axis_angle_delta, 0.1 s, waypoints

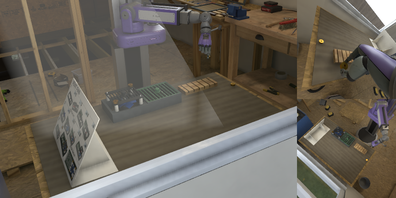R 500 354 150, 0 0 -100, 90 -43 0, 4, tips 15 28 122, 16 63 122, 7 32 71, -8 28 65, -17 31 57. Base. Camera 2174 -436 870, -85 20 -48, 27 96 -7

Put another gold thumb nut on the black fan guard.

position: 1.0 -0.3 8.0; rotation: 0.39 0.90 0.21 0.3; gripper: 0.0; thumb: 0.1 1.4 -0.4; index: 0.1 -1.2 -0.3; middle: 0.0 0.0 -0.1; ring: 0.0 0.0 -0.2; little: 0.0 0.0 0.1
base: 0.0 0.0 0.1
